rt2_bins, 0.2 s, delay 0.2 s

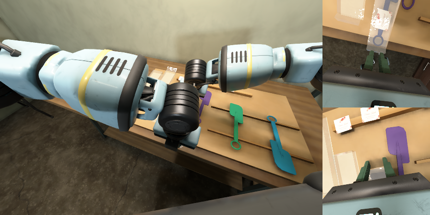R 622 -218 33, 41 -23 -88, -50 -87 0, 37. L 379 -79 68, 13 -8 -99, -50 -87 0, 16. Base. Head -8 49. Camera 219 -11 436, 65 -9 -75, -14 -99 0

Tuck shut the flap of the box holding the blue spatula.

0 128 128 128 128 128 128 170 127 129 115 130 133 128 219 128 128 128 128 128
